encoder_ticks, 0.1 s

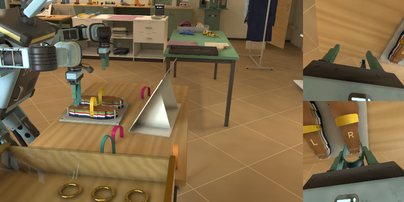R joints 124 29 -99 125 -87 82 -87, 367 -80 123, 0 0 -100, 4 -100 0, 57. L joints 104 74 -70 125 92 -97 51, 401 348 158, 1 -1 -100, 2 -100 1, 81. Torso joints 406. Base. Camera 902 -1458 636, -11 93 -35, 99 12 2
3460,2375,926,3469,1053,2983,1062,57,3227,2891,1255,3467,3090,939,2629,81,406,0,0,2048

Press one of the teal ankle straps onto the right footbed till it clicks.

3456,2376,923,3470,1048,2981,1066,44,3227,2891,1255,3467,3090,939,2629,81,406,0,0,2048
